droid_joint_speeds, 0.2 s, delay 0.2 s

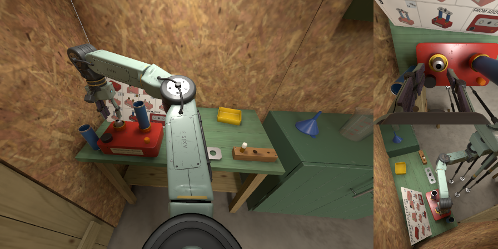R joints -4 109 -88 69 -73 98 -106, 693 391 971, 0 1 -100, 1 -100 -1, 51. Torso joints 618. Base. Head 5 43. Camera 239 7 1353, 73 6 -68, 9 -100 0

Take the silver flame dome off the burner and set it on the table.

[0.02, -0.02, -0.01, 0.03, -0.01, -0.02, 0.01, 0.58, 0.000, 0.000, 0.000, 0.00, 0.00, 0.00]
